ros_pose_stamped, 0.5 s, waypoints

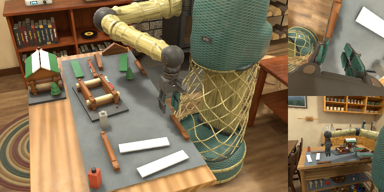R 677 112 105, 2 -2 -100, 87 -49 2, 44. Base. Camera 1498 679 851, -62 -53 -57, -65 76 -1
pose: {position: {x: 0.6768, y: 0.1118, z: 0.1053}, orientation: {x: 0.862, y: 0.507, z: 0.002, w: 0.012}}
gripper: {position: 0.0444}
base: {forward: 0.0000, left: 0.0000, turn_left: 0.000}

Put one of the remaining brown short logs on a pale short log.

pose: {position: {x: 0.6732, y: 0.1716, z: 0.0793}, orientation: {x: 0.867, y: 0.498, z: 0.001, w: -0.001}}
base: {forward: 0.0005, left: 0.0000, turn_left: 0.000}
